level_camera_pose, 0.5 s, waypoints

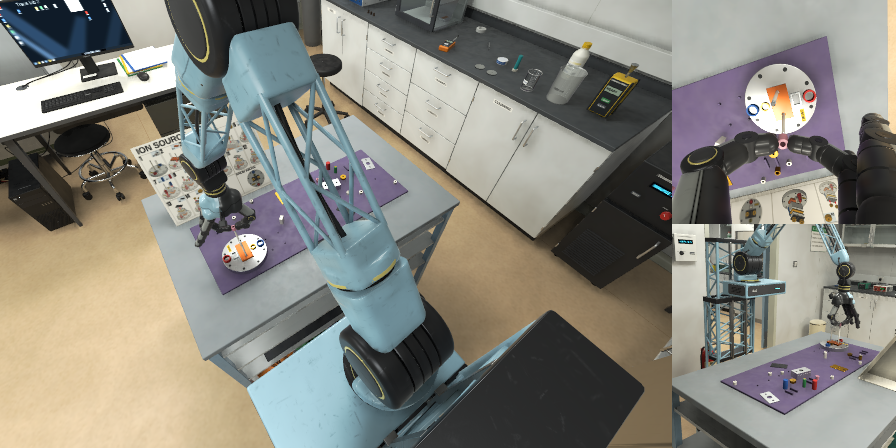R -327 780 576, 0 100 0, -97 0 -25, 9, tips 0 -19 157, 30 107 171, 0 14 160, -30 94 176. Base. Camera 914, 0 80 61, 100 0 0
R418695394500600500403500475009t500500500i500500500m500500500r500500500 B500500500

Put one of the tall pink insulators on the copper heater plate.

R418704394500600500403500475000t500504498i500501500m500493497
